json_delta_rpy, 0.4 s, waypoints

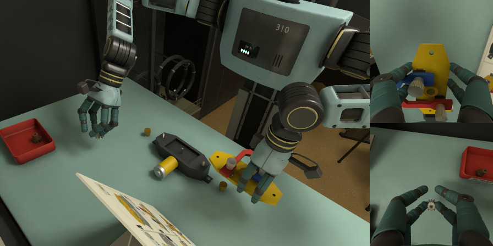R 553 -234 87, 50 6 -86, 14 -99 1, 11, tips 19 -14 131, 19 14 131, -19 14 131, -19 -14 131. L 401 182 102, -1 -3 -100, 100 -2 -1, 63, tips 19 39 131, 19 -40 131, -19 -41 131, -19 39 131. Base. Camera 796 229 524, -65 -45 -62, -64 76 12

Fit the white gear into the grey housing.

{"right": {"position": {"x": -92.0, "y": 131.1, "z": 13.8}, "rotation": {"roll": 0.3, "pitch": 0.4, "yaw": 4.2}, "thumb": {"thumb_x": 0.0, "thumb_y": -0.1, "thumb_z": -0.6}, "index": {"index_x": 0.0, "index_y": -0.1, "index_z": 0.0}, "middle": {"middle_x": 0.0, "middle_y": -5.9, "middle_z": -1.5}, "ring": {"ring_x": 0.0, "ring_y": 6.0, "ring_z": -2.0}}, "left": {"position": {"x": 0.2, "y": 0.4, "z": 1.5}, "rotation": {"roll": -0.6, "pitch": -0.3, "yaw": 0.0}, "grip": 0.43, "thumb": {"thumb_x": 0.0, "thumb_y": -26.0, "thumb_z": -5.0}, "index": {"index_x": 0.0, "index_y": 40.9, "index_z": -12.9}, "middle": {"middle_x": 0.0, "middle_y": 41.9, "middle_z": -13.0}, "ring": {"ring_x": 0.0, "ring_y": -39.0, "ring_z": -13.0}}}
